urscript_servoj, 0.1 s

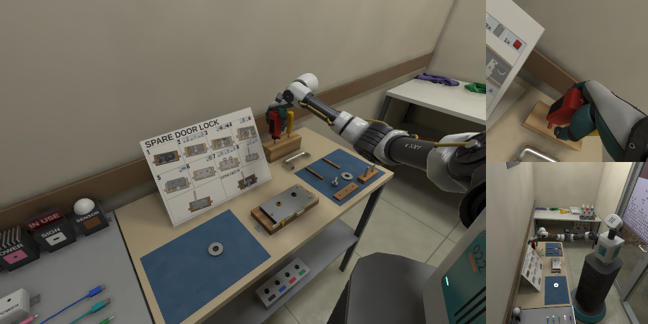R joints 33 55 68 41 -69 11, 502 -663 962, 3 1 -100, 87 -49 2, 63, tips 15 8 124, 23 85 125, 7 86 125, -10 40 64, -21 39 59. Torso joints 338. Base. Camera 247 202 1452, 34 -71 -61, -91 -42 -3
servoj([0.5813, 0.9564, 1.1842, 0.7227, -1.2001, 0.1919])
rq_move(88)
set_thumb([0.015, 0.008, 0.124])
set_index([0.023, 0.085, 0.125])
set_middle([0.007, 0.086, 0.125])
set_ring([-0.010, 0.040, 0.064])
set_little([-0.021, 0.039, 0.059])
set_torso([0.338])
set_base([0.000, 0.000, 0.0000])

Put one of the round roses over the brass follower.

servoj([0.6263, 0.9775, 1.2105, 0.7271, -1.2655, 0.1945])
rq_move(90)
set_thumb([0.015, 0.007, 0.124])
set_index([0.023, 0.086, 0.125])
set_middle([0.007, 0.085, 0.125])
set_ring([-0.010, 0.040, 0.066])
